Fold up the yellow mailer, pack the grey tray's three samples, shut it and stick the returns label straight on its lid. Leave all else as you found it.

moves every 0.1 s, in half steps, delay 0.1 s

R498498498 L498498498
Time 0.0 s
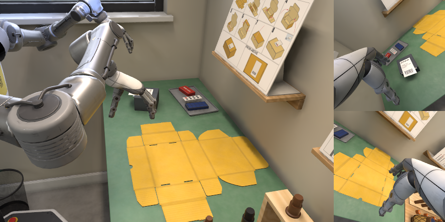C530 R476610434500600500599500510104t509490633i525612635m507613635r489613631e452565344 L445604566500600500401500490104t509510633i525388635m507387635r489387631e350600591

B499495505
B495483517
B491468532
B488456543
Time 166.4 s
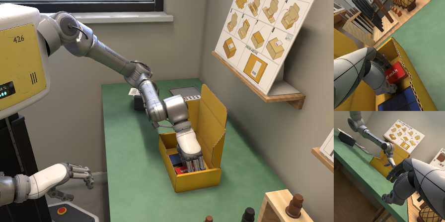C530 R441648390544585530570447548045t514520634i525581636m506581635r488581631e328622316 L524668432513599501463504593045t513483634i525421635m506421635r489421631e472621535

hold
Lt500499500i500499500m500498500r500498500
Lt500501500i500499500
Lt499504500i500495500m500495500r500495500
Li500494500m500494500r500493500
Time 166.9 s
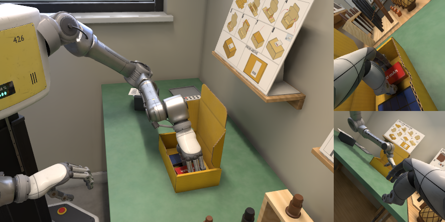C530 R441648390544585530570447548045t514520634i525581636m506581635r488581631e328622316 L524668432513599501463504593049t513485634i525420635m506419636r489420631e472621535

Lt500501500i500495500
Lt500498500m500496500
L498474500
L496432499t500498500i500499500
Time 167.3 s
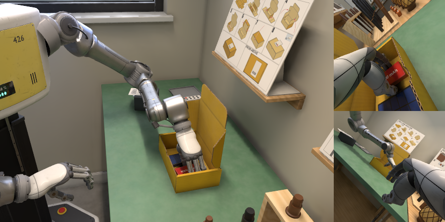C530 R441648390544585530570447548045t514520634i525581636m506581635r488581631e328622316 L524668432513599501463504593058t512488634i525414635m506414636r489413631e472621535

L489400496m501498499
L479392490m501500500
L469410505m500501500
L458444531
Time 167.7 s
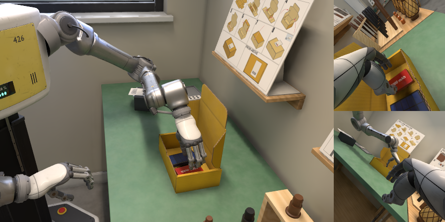C530 R441648390544585530570447548045t514520634i525581636m506581635r488581631e328622316 L522650431513599500463505593057t513486634i525413635m507412635r489412631e476614536

L450474565
L450492589
L454502602
L456504606e431454598
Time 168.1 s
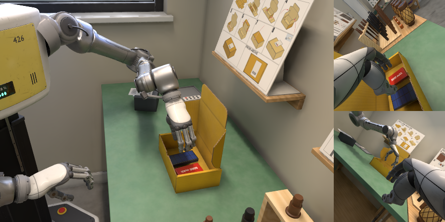C530 R441648390544585530570447548045t514520634i525581636m506581635r488581631e328622316 L513643443513599500462505593057t513486634i525413635m506413635r489412631e471608549

L456504606
L456504606
L460502607502500500500
L463502609502500498500
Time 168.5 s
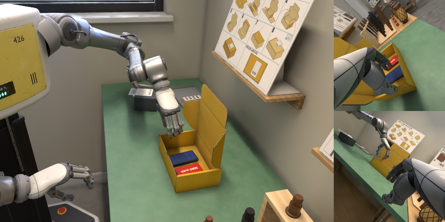C530 R441648390543585530570447548045t514520634i525581636m506581635r488581631e328622316 L505644465513599500463505593056t513486634i525413635m506413635r489412631e456596569

L465502610
L465500608502500498500e418398553
L470500606505500497500e420406541
L478500608e428410530
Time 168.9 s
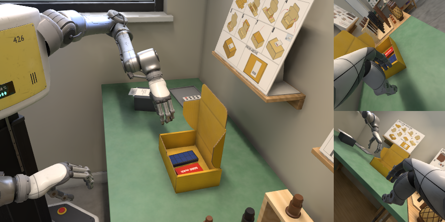C530 R441648390544585530570447548045t514520634i525581636m506581635r488581631e328622316 L499644485514599500463505593056t513486634i525413635m506413635r489412631e438575584

Re502502502 L498502605503502496500e448410518
L525504604503502496500e472422507
L543506603505500497500e490448500
L552504602505500497500e483488503
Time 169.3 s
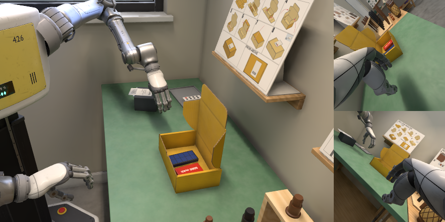C530 R441648390544585530570447548045t514520634i525581636m506581635r488581631e328622316 L498644509517598501464505593056t513486634i525413635m506413635r489412631e426557588

L552502602503500496500e468534509
L550502602503500496500e460578509
L550502602503500496500e473582504
L550504600503500496500
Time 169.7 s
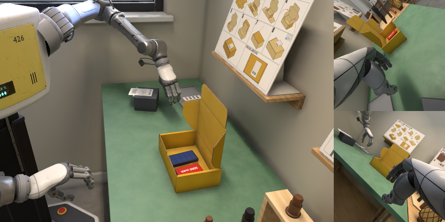C530 R441648390544585530570447548045t514520634i525581636m506581635r488581631e328622316 L509645530520598502465505593056t513486634i525413635m506413635r489412631e421562590

L552504598503500496500
L550504598503500496500
L550502600503500496500
L548502599505500497500e534524490
